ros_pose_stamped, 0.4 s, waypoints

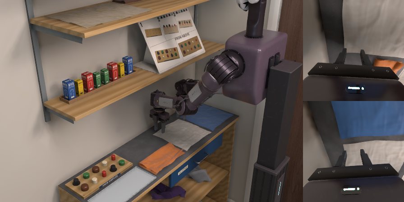R 545 -163 863, -1 0 -100, -100 1 1, 43. L 551 42 863, -1 0 -100, -100 0 1, 43. Base. Camera -589 1445 1966, 58 -68 -45, -76 -64 -1
right_pose: {position: {x: 0.5452, y: -0.1631, z: 0.8626}, orientation: {x: 0.705, y: -0.709, z: -0.004, w: 0.002}}
right_gripper: {position: 0.0428}
left_pose: {position: {x: 0.5509, y: 0.0424, z: 0.8626}, orientation: {x: 0.707, y: -0.708, z: -0.001, w: 0.003}}
left_gripper: {position: 0.0433}
base: {forward: 0.0000, left: 0.0000, turn_left: 0.000}

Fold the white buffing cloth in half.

right_pose: {position: {x: 0.5497, y: -0.1626, z: 0.8321}, orientation: {x: 0.706, y: -0.709, z: -0.002, w: 0.000}}
left_pose: {position: {x: 0.5559, y: 0.0419, z: 0.8317}, orientation: {x: 0.706, y: -0.708, z: 0.001, w: 0.002}}
base: {forward: 0.0000, left: 0.0002, turn_left: 0.000}
